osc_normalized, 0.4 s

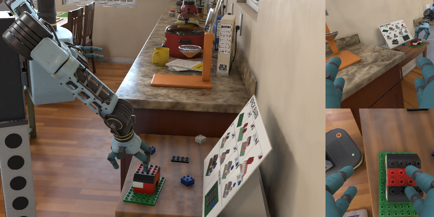R 208 -417 88, 30 35 -89, 80 -60 3, 77, tips 18 -47 131, 19 46 131, -19 49 130, -19 -46 132. L 280 342 242, 42 -91 -7, -89 -40 -21, 112, tips 19 66 131, 19 -66 131, -19 -66 131, -19 66 131. Base. Camera -182 -1474 682, 40 85 -35, 91 -41 3

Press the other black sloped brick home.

[-0.020, -0.001, -0.052, -0.004, -0.002, 0.000, -0.38, 0.000, 0.000, 0.000, 0.000, 0.000, 0.000, 0.000, -0.008, 0.004, 0.000, 0.000, 0.000, -0.003, 0.005, -0.001, -0.003, -0.004, 0.000, -1.00, 0.000, 0.000, 0.000, 0.000, 0.000, 0.000, 0.000, 0.000, 0.000, 0.000, 0.000, 0.000, 0.000, 0.000, 0.000]
